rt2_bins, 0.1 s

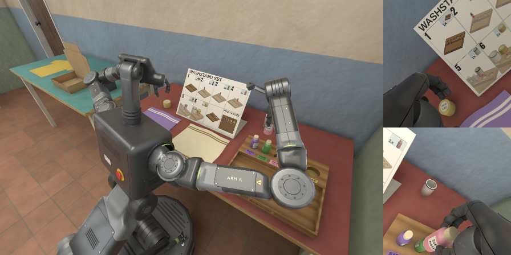R 514 -333 226, 0 1 -100, 100 0 0, 26, tips 16 25 124, 24 66 126, 5 65 125, -10 42 56, -22 42 51. L 418 295 169, 0 0 -100, -100 0 0, 57, tips 15 -11 124, 24 -83 125, 6 -83 126, -10 -40 66, -22 -39 59. Base. Camera -154 -526 707, 54 55 -64, 70 -72 -2

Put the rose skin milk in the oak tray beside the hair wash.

0 133 115 117 128 128 128 227 128 128 128 128 128 128 128 128 128 128 128 128 128 128 128 128 128 128 128 128 128 104 128 128 128 128 128 128 128 128 128 128 128 128 128 128 128 128 128 128
